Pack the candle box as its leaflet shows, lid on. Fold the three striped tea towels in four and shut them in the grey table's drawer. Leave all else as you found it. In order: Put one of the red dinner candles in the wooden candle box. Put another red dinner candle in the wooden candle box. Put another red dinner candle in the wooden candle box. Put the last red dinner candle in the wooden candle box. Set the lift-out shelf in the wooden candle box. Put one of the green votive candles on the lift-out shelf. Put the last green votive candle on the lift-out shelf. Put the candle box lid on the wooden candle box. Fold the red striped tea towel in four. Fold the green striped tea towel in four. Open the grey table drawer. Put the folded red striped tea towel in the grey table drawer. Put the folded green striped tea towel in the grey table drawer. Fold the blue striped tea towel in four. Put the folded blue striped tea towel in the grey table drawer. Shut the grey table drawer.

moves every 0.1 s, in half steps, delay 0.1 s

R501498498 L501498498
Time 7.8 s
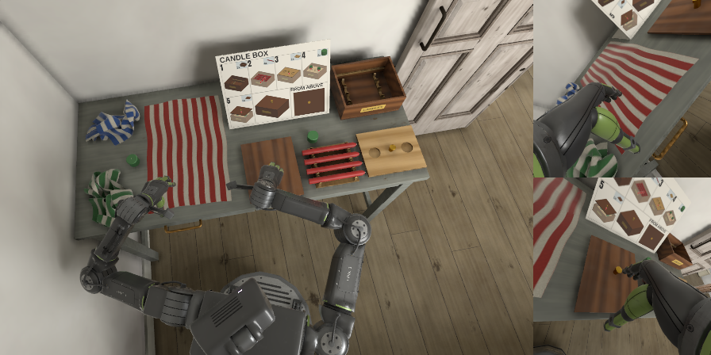C567 R488785357500600500520500598096t515488623i521606624m504606625r487607622l472604602e555757309 L400790344500600500481500402096t515512623i521394624m504394625r487393622l472396602e354788277

E491498
E469493
E438485
E405477
E379471
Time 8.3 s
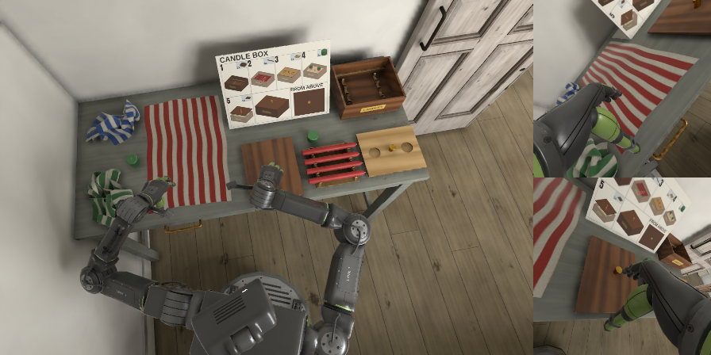C567 R488785357500600500520500598096t515488623i521606624m504606625r487607622l472604602e555757309 L400790344500600500481500402096t515512623i521394624m504394625r487393622l472396602e354788277

E362467
E357466
E364468
E383473
E412479
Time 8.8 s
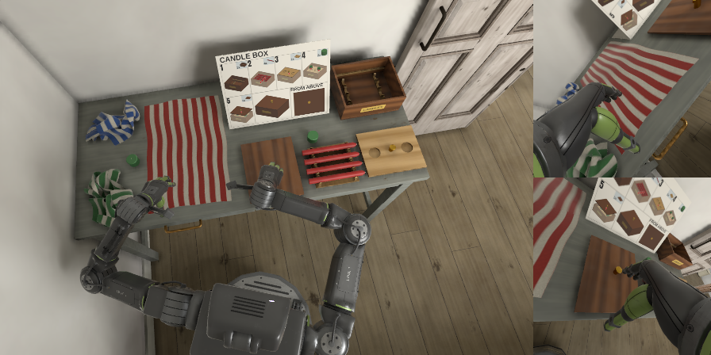C567 R488785357500600500520500598096t515488623i521606624m504606625r487607622l472604602e555757309 L400790344500600500481500402096t515512623i521394624m504394625r487393622l472396602e354788277

E448488
hold
hold
hold
hold
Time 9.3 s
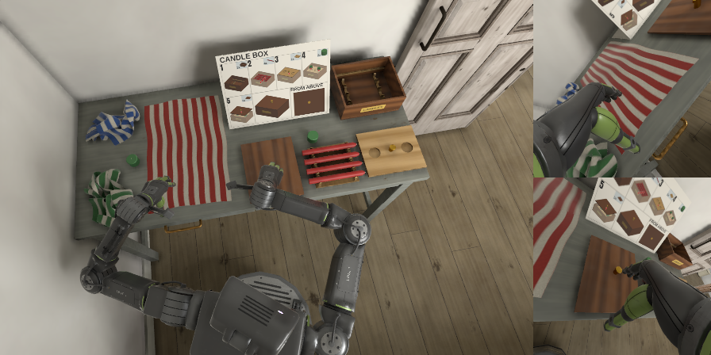C567 R488785357500600500520500598096t515488623i521606624m504606625r487607622l472604602e555757309 L400790344500600500481500402096t515512623i521394624m504394625r487393622l472396602e354788277

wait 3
R503492496 L502490499
R503482496e498484501 L502480499e500486500
R502472499e498472501 L503470496e502476499
R502462499e498462501 L503462496e502468499
R501456497e498458501 L502456499e500460500
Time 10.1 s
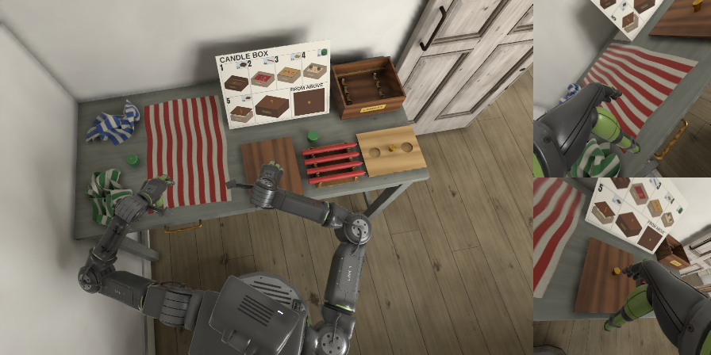C567 R488781357500600500520500598096t515488623i521606624m504606625r487607622l472604602e555752309 L400785344500600500481500402096t515512623i521394624m504394625r487393622l472396602e354782277

R501444497e497452499 L502446499e498448501
R501448497e497454499 L501446497e498452501
R501454497e498458501 L501454497e500460500
R502458499e498460501 L502458499e502462499
R502454499e498456501 L504454498e500458500
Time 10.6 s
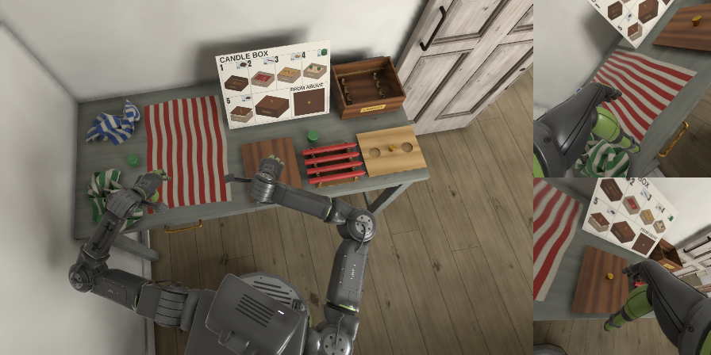C567 R488767357500600500520500598096t515488623i521606624m504606625r487607622l472604602e555739309 L400773344500600500481500402096t515512623i521394624m504394625r487393622l472396602e353769277

R503458496e500458500 L503456496e500462500
R503462496e500462500 L501460497e502466499
R503456496e498458501 L501456497e500462500
R501456497e498458501 L502456499e500460500
R501458497e498460501 L504458498e500462500
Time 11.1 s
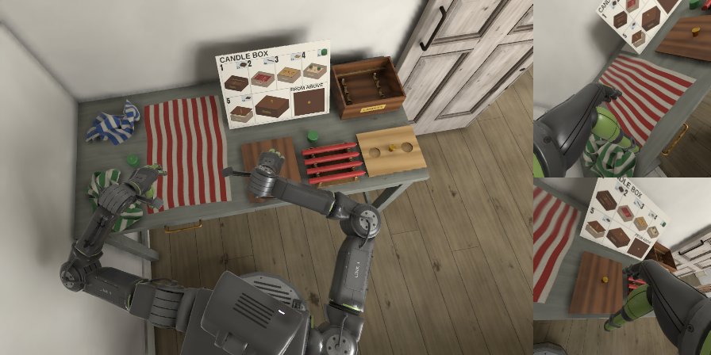C567 R488756357500600500520500598096t515488623i521606624m504606625r487607622l472604602e555728309 L400761344500600500481500402096t515512623i521394624m504394625r487393622l472396602e353757277

R501458497e498460501 L504458498e500464500
R501458497e498460501 L501458497e500464500
R501460497e498462501 L501460497e502466499
R504458498e498460501 L501458497e502462499
R504456498e498458501 L503454496e500458500
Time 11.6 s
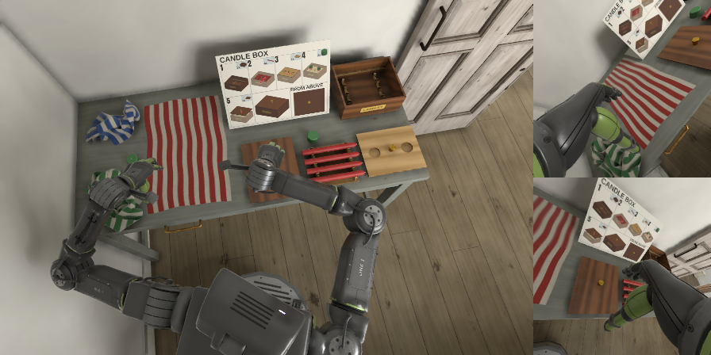C567 R488745357500600500520500598096t515488623i521606624m504606625r487607622l472604602e555717309 L400750344500600500481500402096t515512623i521394624m504394625r487393622l472396602e353746277

R503458496e498460501 L503456496e500460500
R501462497e498462501 L501462497e502466499
R501470497e498466501 L502470499e504476498
R501482497 L504480498e501486497
L503492496
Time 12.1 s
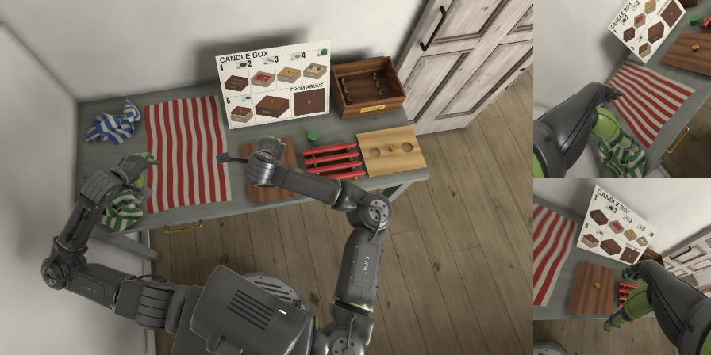C567 R488735357500600500520500598096t515488623i521606624m504606625r487607622l472604602e555707309 L400740344500600500481500402096t515512623i521394624m504394625r487393622l472396602e354738277

hold
hold
R503494496
hold
hold
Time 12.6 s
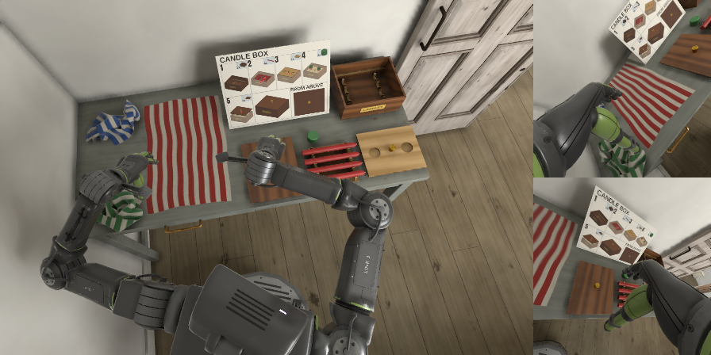C567 R488735357500600500520500598096t515488623i521606624m504606625r487607622l472604602e555707309 L400740344500600500481500402096t515512623i521394624m504394625r487393622l472396602e354738276

B503496503
B509489507
B515481512
B521474517
B526468521
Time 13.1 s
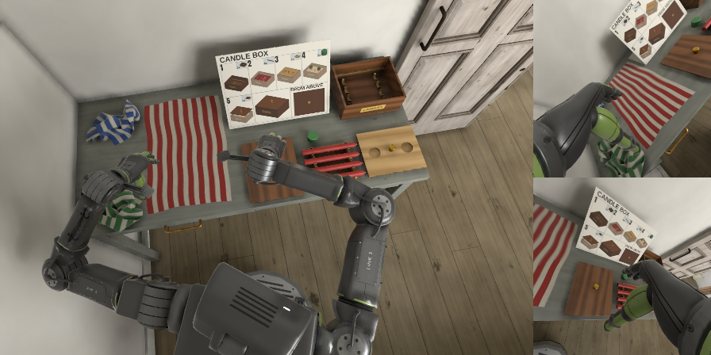C567 R491735360500600500517500599096t515488623i521606624m504606625r487607622l472604602e562708316 L403740345500600500484500401096t515512623i521394624m504394625r487393622l472396602e361737277

B531463524
B535459528
B538455531
B540452532
B542449534
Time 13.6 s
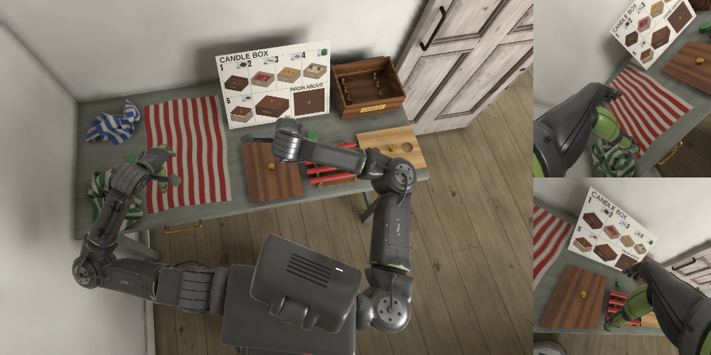C567 R504735376500600500507500600096t515488623i521606624m504606625r487607622l472604602e578707340 L417740352500600500494500400096t515512623i521394624m504394625r487393622l472396602e383737279

B544448535
B544449534
B543449534
B541451533
B539454531
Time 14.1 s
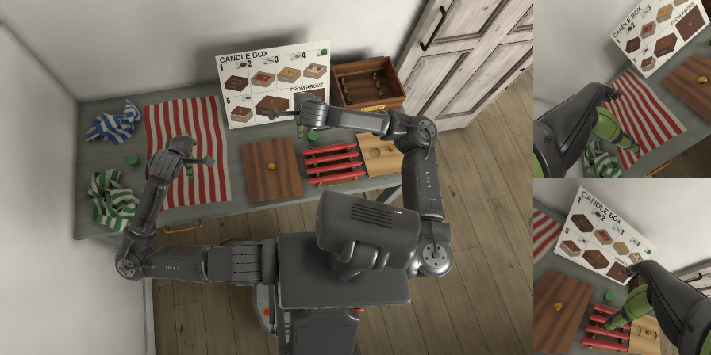C567 R517735397500600500493500600096t515488623i521606624m504606625r487607622l472604602e594707372 L435740362500600500508500400096t515512623i521394624m504394625r487393622l472396602e410738285

B535458528
B531462525
B527468522
B522474518
B515481513
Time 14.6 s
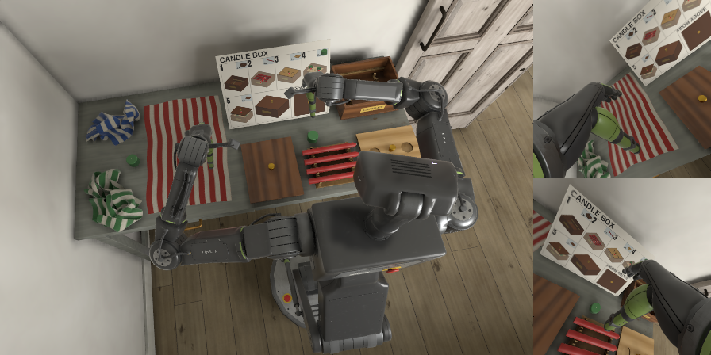C567 R524735414500600500483500599096t515488623i521606624m504606625r487607622l472604602e603707395 L446740371499600500517500402096t515512623i521394624m504394625r487393622l472396602e428738291

B510487508
hold
hold
hold
hold
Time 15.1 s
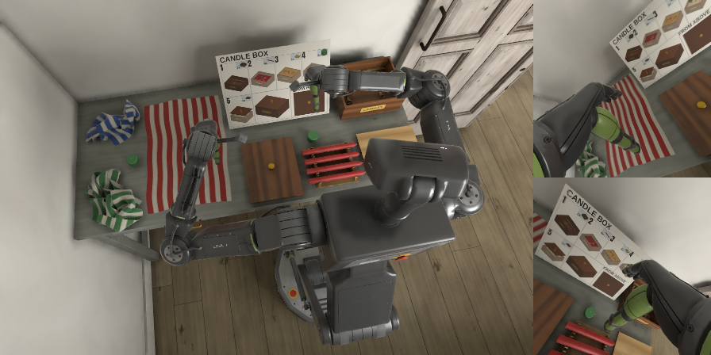C567 R525735417500600500482500598096t515488623i521606624m504606625r487607622l472604602e605707398 L448740372500600500519500402096t515512623i521394624m504394625r487393622l472396602e431738292

hold
hold
hold
hold
hold
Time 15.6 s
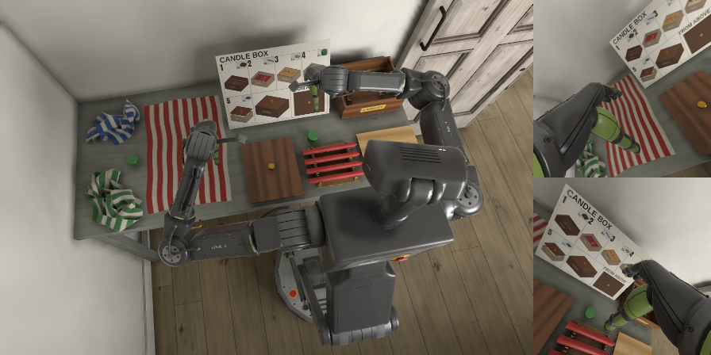C567 R526735417500600500482500598096t515488623i521606624m504606625r487607622l472604602e605707398 L448740373499600500519500402096t515512623i521394624m504394625r487393622l472396602e431738292

hold
R508506495498500500500r500498500l500499501
R513516492t500506502i500497501m500498500r500494500l500496502e512496501
R523532487494500499500t500504501i500496501m500495500r500496500l500497502e526488501
R530544481492500499500t500509501i500490501m500489500r500491500l500494503e530500503
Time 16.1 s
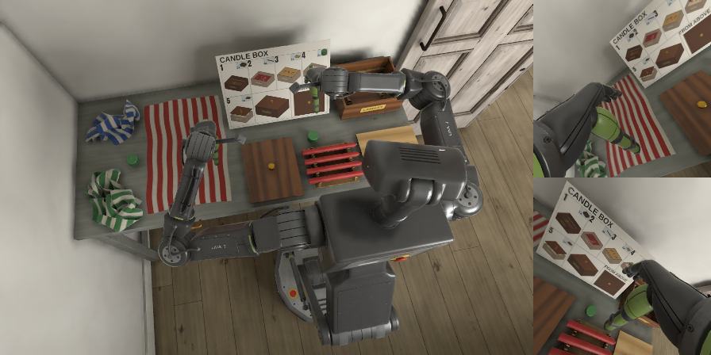C567 R527738416500600499481501598096t515491624i521604625m504605625r488603622l472602604e608706398 L448740372500600500519500402096t515512623i521394624m504394625r487393622l472396602e430738292

R537558474490500499500t500510500i500489500m500488500r500495500l500494503
R541568471488500497500t500510500i500491500m500488500r500491500l501492503
R541570471488500497500t500511500i500489500m500489500r500488500l501493503
R541568471488500497500t500507500i500496500m500498500r500491500l500494502
R543570471486500498500t501518500i500490500m500495500r500493500l500493501
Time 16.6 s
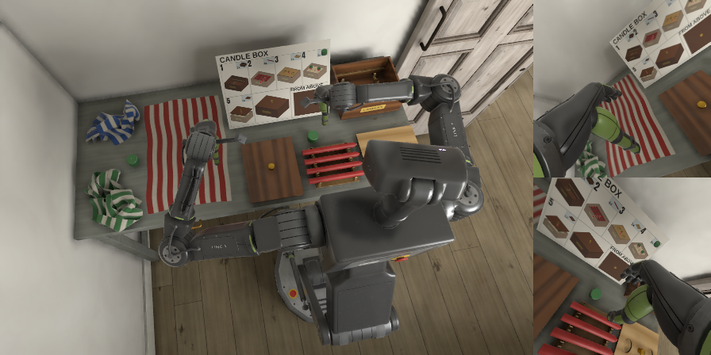C567 R537756409502599488482512598067t515506625i521587626m504588625r488589622l473592608e618716399 L448740372500600500519500402096t515512623i521394624m504394625r487393622l472396602e431738292

R541568471486500498500t500508500i500492500m500490500r500492500l500487501
R539570471488500497500t500510500i500489500m500488500r500488500l500487500
R534572476490500497500t499508500i500488500m500488500r500488500l500488500
R524576483492500499500t500501500i500498500m500499500r500494500l500497500
R515578488t501513497i500493499m500496499r500495500l500497500
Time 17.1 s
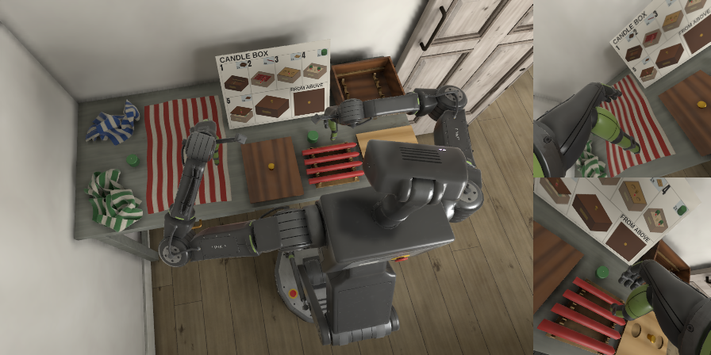C567 R547776402504597477482524595038t515521625i521573626m504575625r488574622l472574609e627727397 L448740372500600500519500402096t515512623i521394624m504394625r487393622l472396602e431738292

R508572495t500503499i500497499m500498499l500498500
R504562498t501515497i500489498m500494499r500497500
R502544498t499497501i500499500m500497500
R502526498t500505499i500497500
R502510500t499493502i500504501m500499501
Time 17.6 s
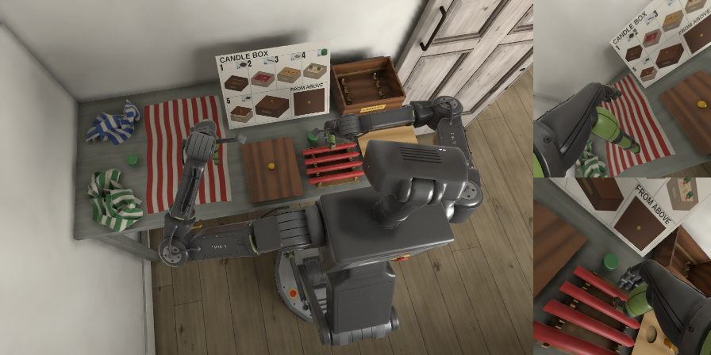C567 R548793401504597476482525595024t515529623i521566624m504570625r488570622l472572609e628735396 L448740372500600500519500402096t515512623i521394624m504394625r487393622l472396602e431738292

hold
R502498498
Rt500498500
hold
hold
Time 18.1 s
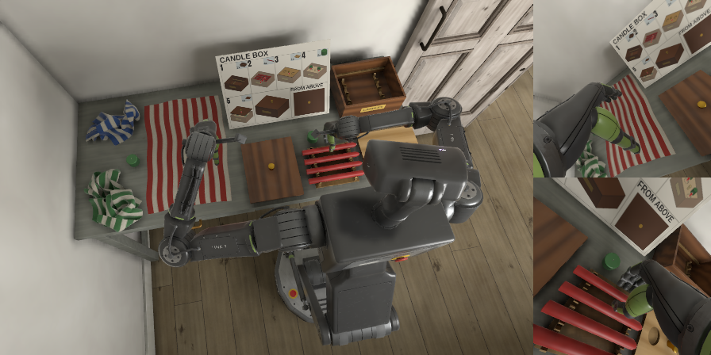C567 R548794401504597476482525595030t515524624i521569625m504570625r488570622l472572609e628735396 L448740372500600500519500402096t515512623i521394624m504394625r487393622l472396602e431738292

R504496498
hold
R504496500
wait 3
R502502500
R502510500t500501500r500499500l500499500
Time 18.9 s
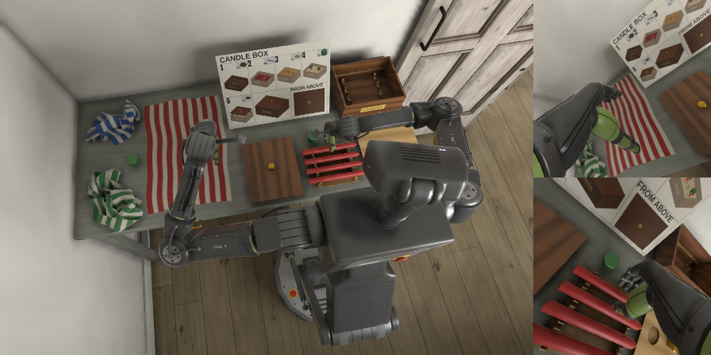C567 R548794401504597476482525595030t515524624i521569625m504570625r488570622l472572609e628735396 L448740372500600500519500402096t515512623i521394624m504394625r487393622l472396602e431738292

R502520500t501505499i500498500m500498500
R502526500t501500500i500501500m500499500l500499500
R502530502t500504500i500498500m500499500l500499500
R502530502t500499501i500499500
R502522500i500499500
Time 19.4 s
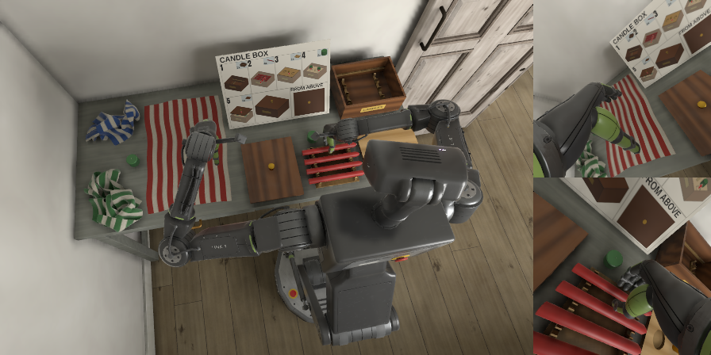C567 R548801401504597476482525595026t515527624i521568625m504568625r488569622l472571609e628739395 L448740372500600500519500402096t515512623i521394624m504394625r487393622l472396602e431738292

R500512500t500498500
hold
R502500498
Rt500505500i500496500m500495500r500495500l500495500
hold
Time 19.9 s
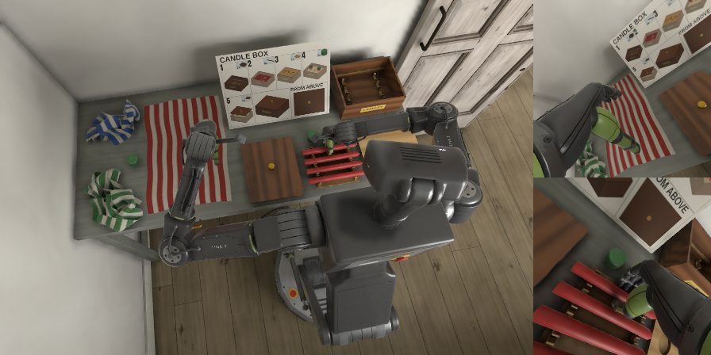C567 R548804402504597476482525595027t515526624i521568625m504568625r488569622l472570609e627740395 L448740372500600500519500402096t515512623i521394624m504394625r487393622l472396602e431738292

Rt500505500i500496500m500495500r500495500l500495500
Rt500502500i500496500m500495500r500495500l500494500
Rt500499500i500496500m500495500r500495500
Ri500495500m500500499r500494500l501494500
Rt500506498i500499499m500499499r500499500
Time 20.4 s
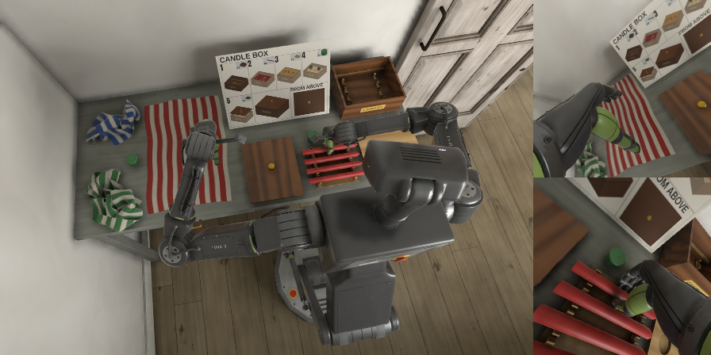C567 R548804402504597476482525595018t515528625i521562625m504561626r488561622l472561609e627740395 L448740372500600500519500402096t515512623i521394624m504394625r487393622l472396602e431738292

Rt501514497i500498499m500498499r500498499l500498500
Rt502520494i500495498m500495499r500497499
Rt502519494i500492497m500495498
Rm500494497
Rt501517495r501495498
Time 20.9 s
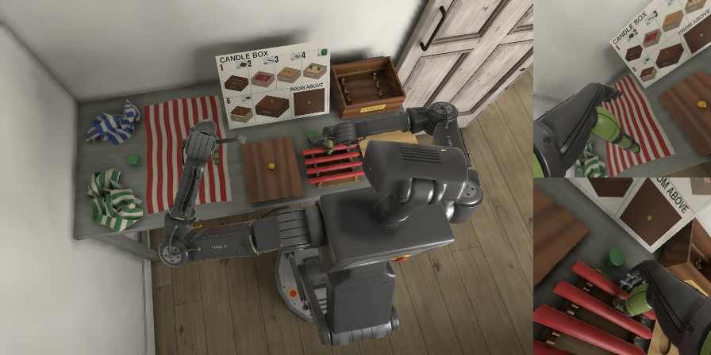C567 R548804401504597476482525595016t515531624i521562625m504562625r487561623l472559609e627740395 L448740372500600500519500402096t515512623i521394624m504394625r487393622l472396602e431738292

Ri499492498m500494498
hold
hold
R502488500
R504476500
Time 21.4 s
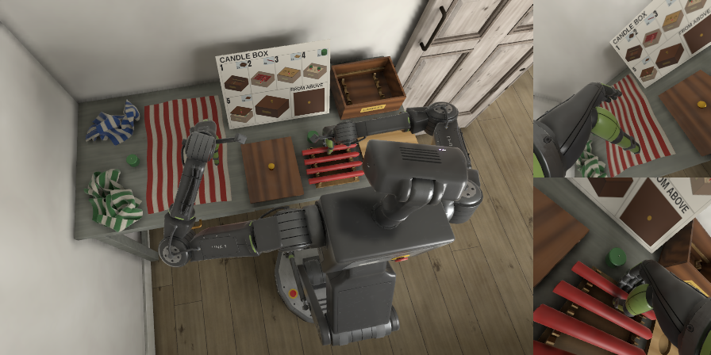C567 R548803401504597476482525595016t515530624i521561625m504561625r488560622l472559609e628739395 L448740372500600500519500402096t515512623i521394624m504394625r487393622l472396602e431738292

R504454500
R506438501t501518494m501495498r500498499
R517434512504500500500
R535440524506500501500
R553452538508500501500
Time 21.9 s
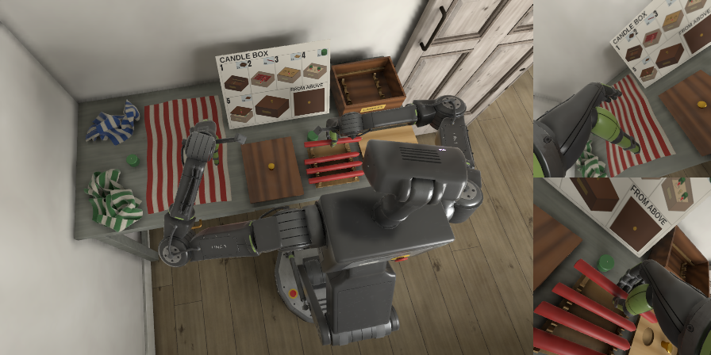C567 R552788405504598478482522596015t517531624i521562625m504561625r488560622l472559609e632731396 L448740372500600500519500402096t515512623i521394624m504394625r487393622l472396602e431738292

R568462547510500503500t499517495
R572468550512500503500
R570468551512500503500
R570468551512500503500
R570470551514500502500
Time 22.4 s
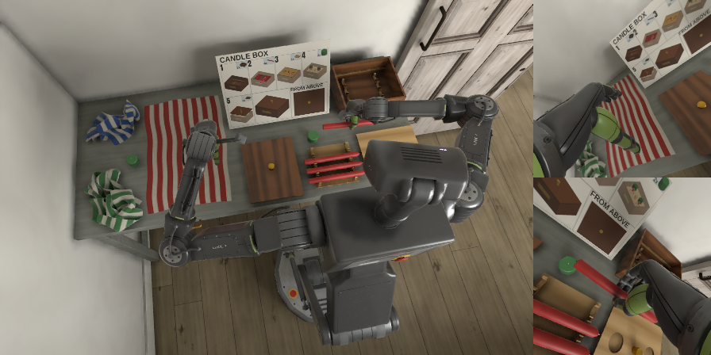C567 R571779419502599489482511598015t516531624i521562625m504561625r487560622l472559609e651725390 L448740372500600500519500402096t515512623i521394624m504394625r487393622l472396602e431738292

R570470553514500502500
R566470553512500503500
R553478560514500502500
R538488568516500502500t498517494i500491497
R521498578518500502500
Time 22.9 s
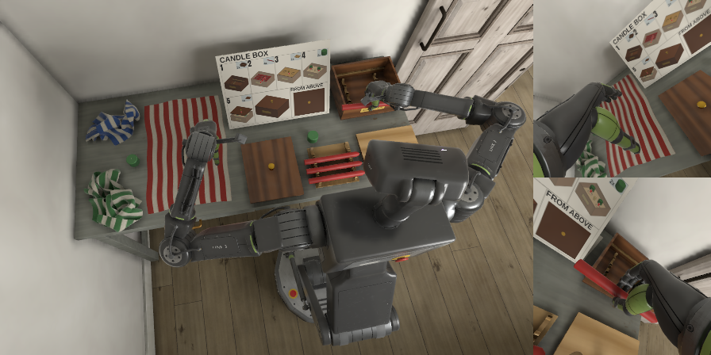C567 R586773437499600503481497598015t516531624i521562625m504561625r487560622l472559609e663722382 L448740372500600500519500402096t515512623i521394624m504394625r487393622l472396602e431738292

R508502586521500504500
R500506587521500504500
R500506587523500504500
R500506587523500506500
R501506584521500506500
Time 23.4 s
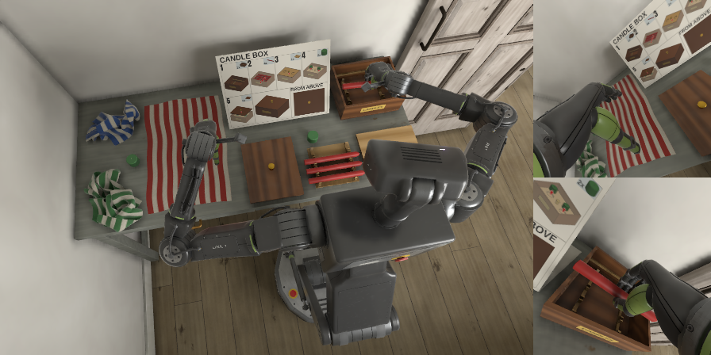C567 R586775462496597522482478596015t516531624i521562625m504561625r487560622l472559609e658726386 L448740373500600500519500402096t515512623i521394624m504394625r487393622l472396602e431738292

R500506576519500504500
R499504564517500504500
R499500544512500503500
R499500526508502501500
R499500510
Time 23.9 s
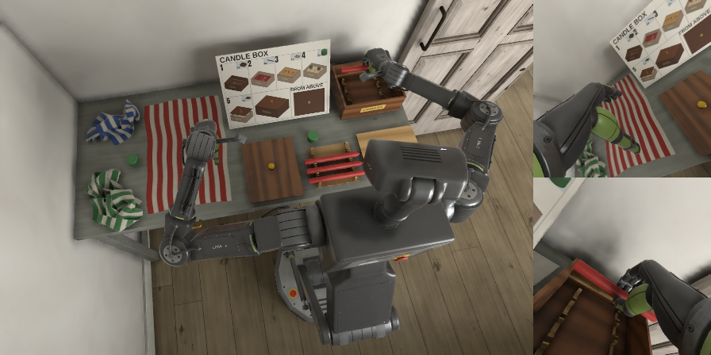C567 R586776478494594534482466592015t516531624i521562625m504561625r487560622l472559609e652730389 L448740373500600500519500402096t515512623i521394624m504394625r487393622l472396602e431738292

R500498502502500502500
hold
hold
R500502500502498500500
R498508504504496500500
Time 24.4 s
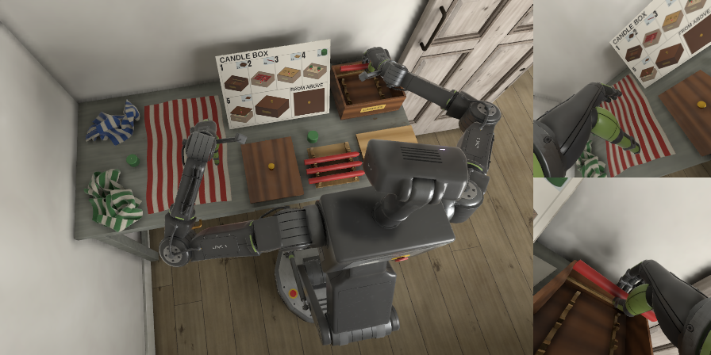C567 R586777479493593535482464592015t516531624i521562625m504561625r487560622l472559609e651730389 L448740372500600500519500402096t515512623i521394624m504394625r487393622l472396602e431738292

R495518511508492499500
R493526513510490499500
R495538511508494499500
R499544506
R500546502
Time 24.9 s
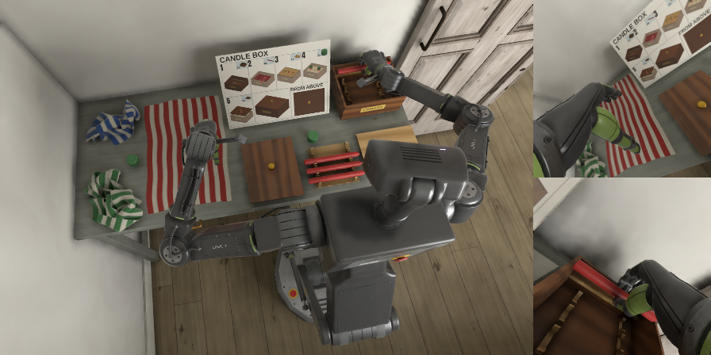C567 R585786483492591540477459588015t516531624i521562625m504561625r487560622l472559609e648736389 L448740373500600500519500402096t515512623i521394624m504394625r487393622l472396602e431738292

R500546500
R502544500
R500536500
R498524498t498517494m500494497e487540491
R502514500e490554483
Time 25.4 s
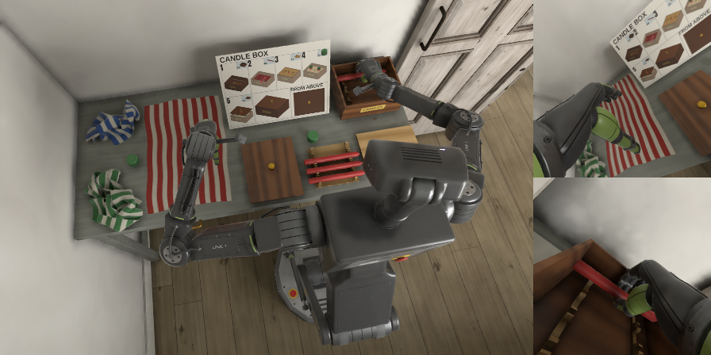C567 R584797483492591540477459588015t515531624i521561625m504561625r487560622l472559609e645744387 L448740372500600500519500402096t515512623i521394624m504394625r487393622l472396602e431738292

Re492538487
R504502502
hold
hold
hold
R502498500e495514494
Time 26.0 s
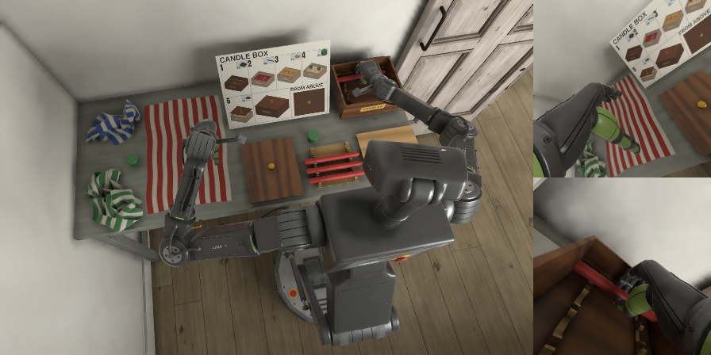C567 R584798483492591540477459588015t515531624i521561625m504561625r487560622l472559609e644749386 L448740372500600500519500402096t515512623i521394624m504394625r487393622l472396602e431738292

R502502500e490530487
R502506500e489528489
R502508502e489520493
R502504500e494512497
Re498502498
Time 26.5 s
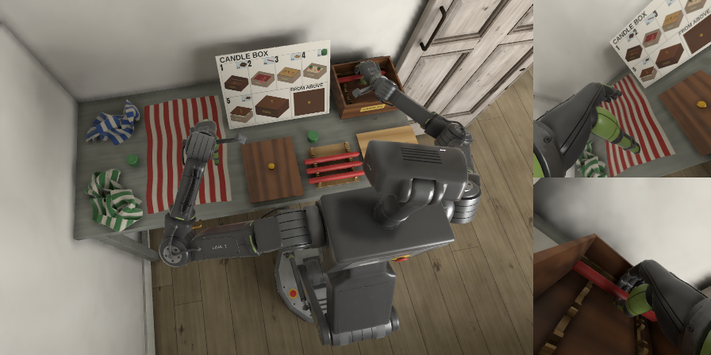C567 R584800483492591540477459588015t515530624i521561625m504561625r487560622l472559609e642756383 L448740372500600500519500402096t515512623i521394624m504394625r487393622l472396602e431738292

hold
hold
hold
L502502498
R502496500e502506504 L502510498e500512500
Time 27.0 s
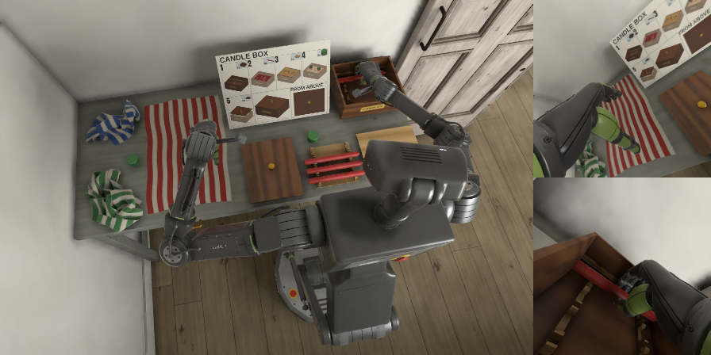C567 R584800483492591540477459588015t515531624i521561625m504561625r487560622l472559609e642756383 L448740372500600500519500402096t515512623i521394624m504394625r487393622l472396602e431738292

Re507512505 L502520498e498520500
Re507516505 L502526498e498526500
R502494500498500500500e507518505 L502528498e498530500
Re507520507 L502532498e498532500
R502496500e507518505 L502532498e498532500
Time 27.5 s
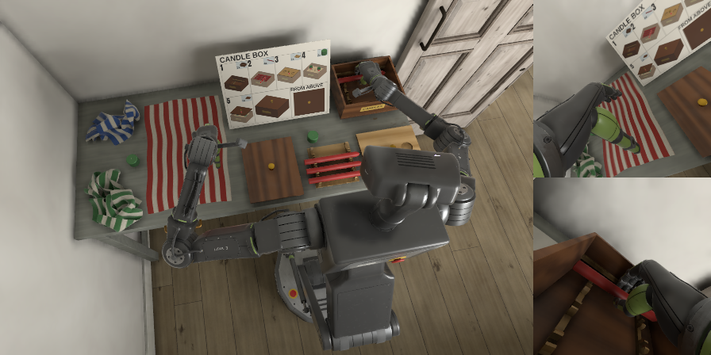C567 R584800483492591540477460589015t515530624i521561625m504561625r487560622l472559609e644761384 L448749372500600500519500402096t515512623i521394624m504394625r487393622l472396602e431747292

Re507516505 L502528498e500530500
R502498500e504514504 L502524500e500526500
Re502510504 L504518500e500520500
L504510498e500510500
L502502498e500504500
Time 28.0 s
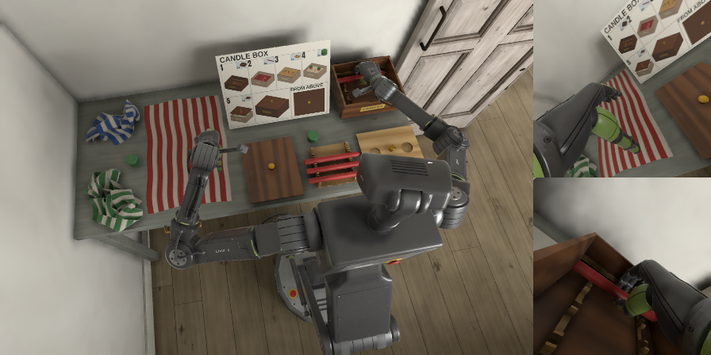C567 R584800483492591540477460589015t515530624i521561625m504561625r487560622l472559609e646764385 L448755372500600500519500402096t515512623i521394624m504394625r487393622l472396602e431753292

hold
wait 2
R500500498
R500504498
R500508500
R500512500500500502500
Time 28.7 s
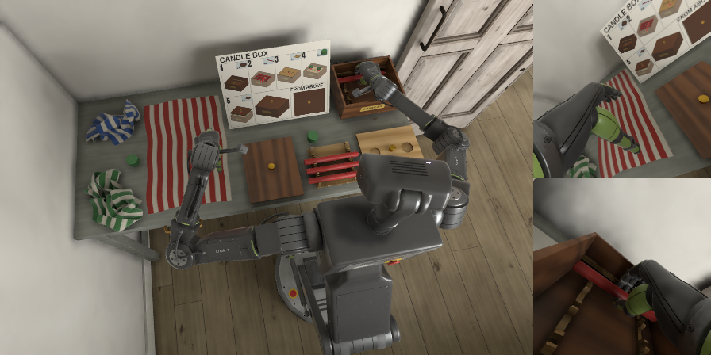C567 R584800483492591540477459588015t515530624i521561625m504561625r487560622l472559609e645765385 L448755372500600500519500402096t515512623i521394624m504394625r487393622l472396602e431753292

R500514500
R500514500
R500512500
R500512500t499513496i499494498m500496498r500498500
Rt500504499i500498499m500498499r500499500
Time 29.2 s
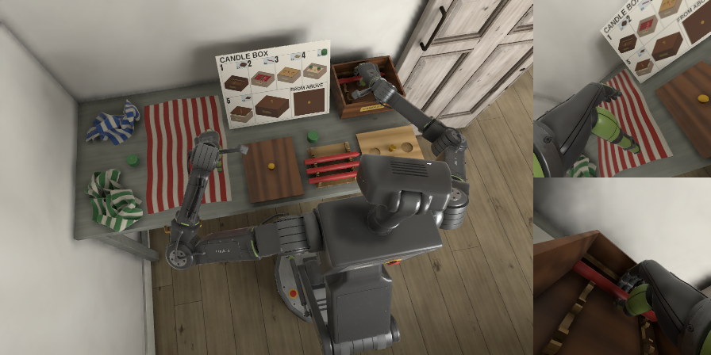C567 R584802483491591541478458588015t515530624i521561625m504561625r487560622l472559609e645766385 L448755372500600500519500402096t515512623i521394624m504394625r487393622l472396602e431753292

Rt500499500i500501500m500501500r500501500l500501500
R502512500t500497500i501503500m500504500r500504500l500504500
Ri500504500
Rr500503500
Rt500498500i500503500m500506501r500506500l500505500
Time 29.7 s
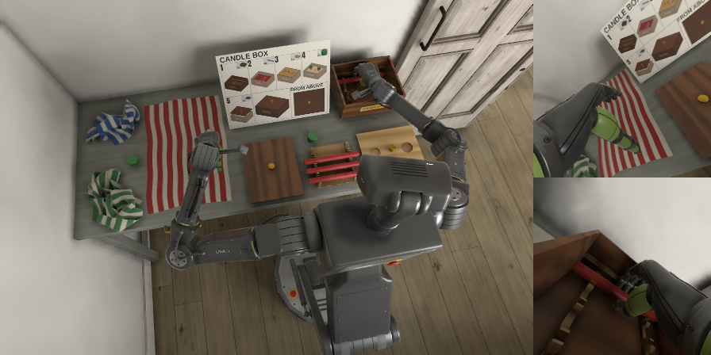C567 R584802483491591541478458588021t515527624i521565625m503562624r487564622l472562609e645766385 L448755372500600500519500402096t515512623i521394624m504394625r487393622l472396602e431753292

R502510500i500503500m501507502l500508500
Rm501509502l500508500
Rm501509502
R500508500m501509502
Rm500508502
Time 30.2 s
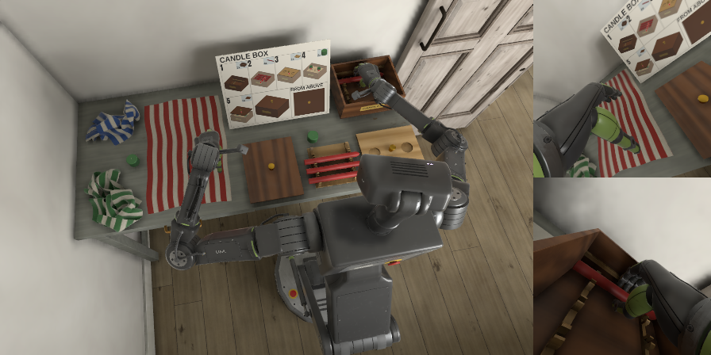C567 R584803483491591541478458588027t515525624i521568625m504567624r487569622l472571609e645766384 L448755372500600500519500402096t515512623i521394624m504394625r487393622l472396602e431753292

Rm500507502
hold
Rm500506502
hold
Rm500506502
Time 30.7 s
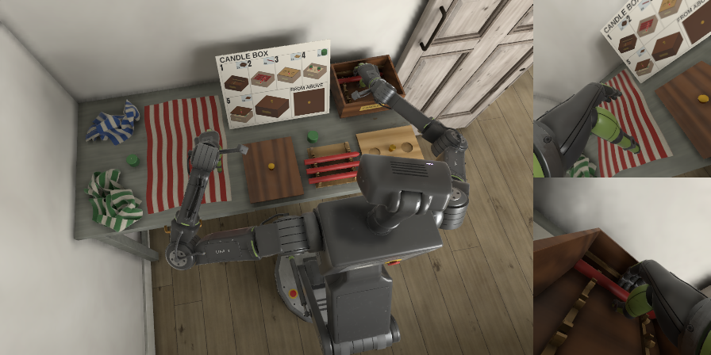C567 R584803483491591541478458588028t515525624i521568625m504568625r487569622l472571609e645766384 L448755372500600500519500402096t515512623i521394624m504394625r487393622l472396602e431753292

R500504500m500506502
R500496500
R500484500m500505502
R502460498
R504440496m500502501
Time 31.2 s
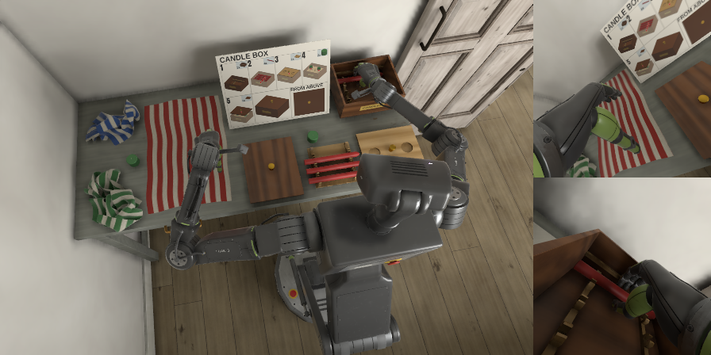C567 R584800483491591540477459588030t515525624i521568625m504572627r487569622l472571609e646764385 L448755373500600500519500402096t515512623i521394624m504394625r487393622l472396602e431753292

R503424492
R503416490m500499500
R502418486m500496498
R500428478498500500500m500496498
R491448459492500499500
